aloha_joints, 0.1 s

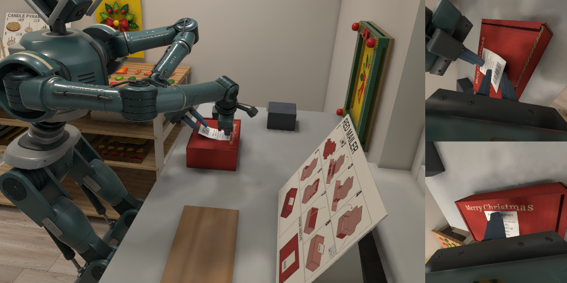R joints 91 8 -98 67 -69 60 -130, 530 89 870, -1 47 -88, 5 -88 -47, 0. L joints 102 26 -115 130 41 -86 27, 443 81 883, 73 4 -68, -68 -4 -73, 20. Torso joints 312. Base. Camera 667 -1045 1408, -15 88 -45, 99 17 2
[1.788, 0.448, -2.015, 2.270, 0.712, -1.495, 0.477, 0.18, 1.583, 0.140, -1.711, 1.164, -1.201, 1.046, -2.277, 0.00, 0.312, 0.000, 0.000, 0.000]

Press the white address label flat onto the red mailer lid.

[1.789, 0.451, -2.016, 2.268, 0.713, -1.492, 0.473, 0.18, 1.575, 0.135, -1.715, 1.153, -1.203, 1.045, -2.283, 0.00, 0.311, 0.000, 0.000, 0.000]
